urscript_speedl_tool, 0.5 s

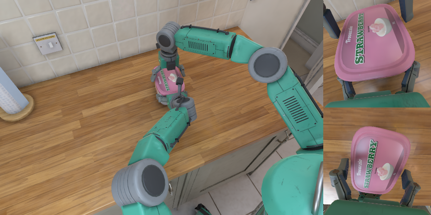R 30 702 659, 0 100 0, 97 0 23, 116. L 42 752 609, -20 58 79, 97 0 24, 100. Base. Camera 792, 0 81 58, 100 0 0

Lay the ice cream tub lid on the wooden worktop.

speedl(in_tool([-0.001, -0.001, 0.001, 0.01, 0.00, 0.00]), a=5) # right
rq_move(33) # right
speedl(in_tool([0.000, 0.000, 0.000, 0.00, 0.00, 0.00]), a=5) # left
rq_move(56) # left
set_base([0.000, 0.000, 0.000])
